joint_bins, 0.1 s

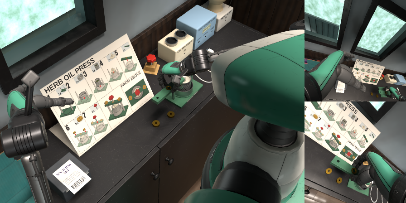R joints -45 76 18 119 30 -44 61, 388 -412 174, 4 -1 -100, 97 -26 4, 24, tips 15 27 124, 23 67 125, 7 67 125, -10 43 56, -22 42 51. L joints 47 29 -16 114 62 -82 69, 495 65 544, 1 -84 -55, -100 -5 6, 96, tips 15 12 123, 21 -106 124, 4 -106 125, -13 -107 122, -28 -104 102. Torso joints 442. Base. Camera 33 458 1150, 29 -60 -75, -90 -44 0

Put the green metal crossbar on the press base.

125 118 139 122 141 131 103 26 128 128 128 128 128 128 128 128 128 128 128 128 128 128 128 128 128 128 128 128 128 128 255 128 128 128 128 128 128 128 128 128 128 128 128 128 128 128 128 128 128 128
